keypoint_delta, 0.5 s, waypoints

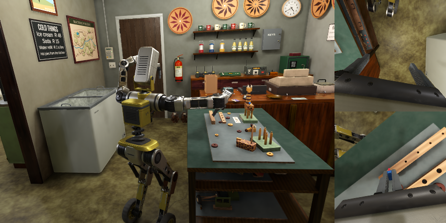R 357 548 1611, -43 87 26, 52 0 85, 10. L -131 267 1908, 0 100 0, -86 0 52, 110. Base. Camera 635, -1 30 95, 100 5 0

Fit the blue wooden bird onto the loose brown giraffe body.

R489500400553499565558499529 L500500500 B500500500
